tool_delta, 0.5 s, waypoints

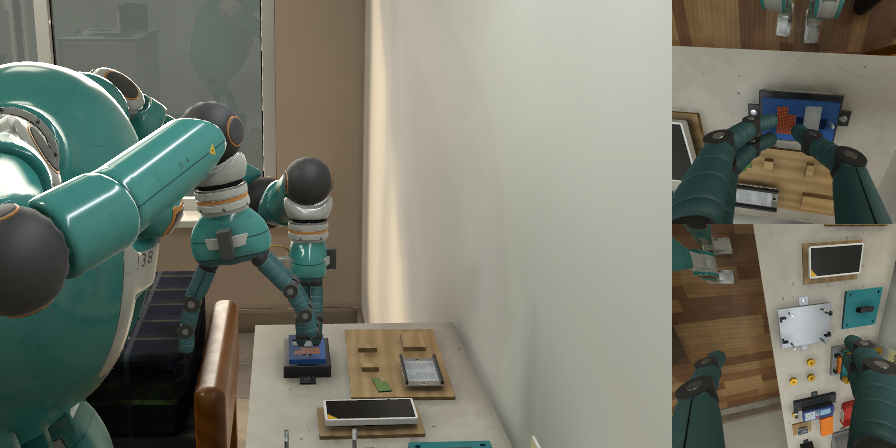R -100 405 965, 16 99 -4, 99 -16 1, 126, tips 0 -75 146, 12 74 147, -12 74 147. L -39 533 1264, 0 100 -8, -6 8 100, 14, tips 0 17 146, 12 -15 147, -12 -15 147. Camera 1391, 0 27 96, 100 -1 0

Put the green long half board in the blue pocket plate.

R500500500i500500500m500500500 L499499497501498502494t500495498i500503499m500503499
